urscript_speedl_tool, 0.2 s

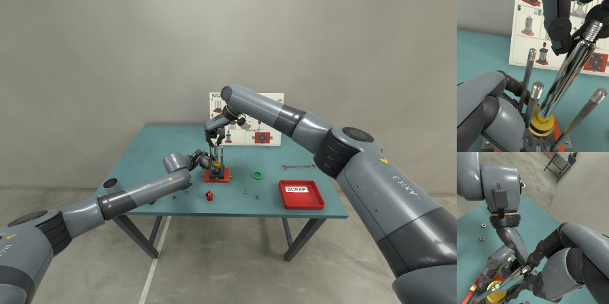R -55 434 535, -1 100 -1, -100 -1 6, 0, tips 16 39 122, 24 56 124, 6 44 72, -13 40 64. L -63 561 528, 72 70 6, 19 -11 -98, 26, tips 16 -17 124, 26 -74 124, 6 -45 63, -13 -42 57. Base. Head 0 42. Camera 633, 0 67 74, 100 0 0

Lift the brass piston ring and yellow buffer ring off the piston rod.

speedl(in_tool([-0.001, 0.005, 0.000, -0.01, -0.03, -0.70]), a=5) # right
rq_move(255) # right
set_thumb([-0.004, 0.011, -0.002]) # right
set_index([0.000, 0.000, 0.000]) # right
set_middle([0.000, 0.000, 0.000]) # right
set_ring([0.000, 0.000, 0.000]) # right
speedl(in_tool([0.002, -0.001, -0.003, 0.00, 0.00, 0.00]), a=5) # left
rq_move(226) # left
set_thumb([0.000, 0.000, 0.000]) # left
set_index([0.000, 0.000, 0.000]) # left
set_middle([0.000, 0.000, 0.000]) # left
set_ring([0.000, 0.000, 0.000]) # left
set_base([0.000, 0.000, 0.00])
set_head([0.00, 0.00])
